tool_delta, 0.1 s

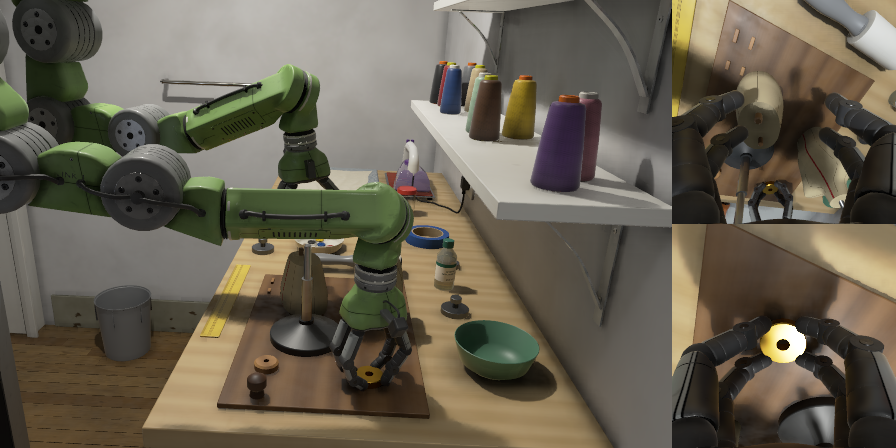R 67 481 706, 0 100 0, -93 0 -37, 20, tips 20 -18 145, 18 18 145, -18 18 145, -18 -19 145. L -37 347 999, 13 99 5, 92 -14 37, 72, tips 19 44 146, 18 -44 147, -18 -43 146, -18 44 147. Base. Camera 1410, 1 33 94, 100 -4 0

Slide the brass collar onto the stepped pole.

R500500495500500500485t498528484i500460475m500460476r500542474 L500500500500500500501t500500500m500500500 B500500500
